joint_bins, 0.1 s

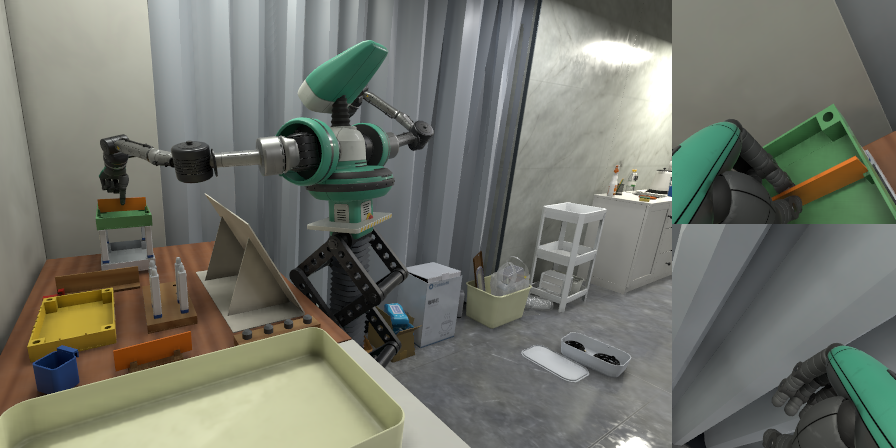R joints 80 120 -33 121 -79 90 -147, 290 -464 462, 1 0 -100, 91 -40 1, 20, tips 15 29 124, 21 65 126, 4 64 125, -12 65 121, -27 67 109. L joints 83 53 -69 58 91 -60 -22, 657 392 215, 2 0 -100, -92 38 -2, 0, tips 16 -38 124, 17 -51 125, 6 -45 63, -10 -43 56, -22 -42 51. Torso joints 273. Base. Camera -577 1099 479, 47 -85 -25, -87 -50 4

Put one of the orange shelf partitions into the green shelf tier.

128 128 128 128 128 128 128 55 128 128 128 128 128 128 128 128 128 128 128 128 128 128 128 127 127 128 126 128 128 125 1 128 128 128 128 128 128 128 128 128 128 128 128 128 128 128 128 128 128 128
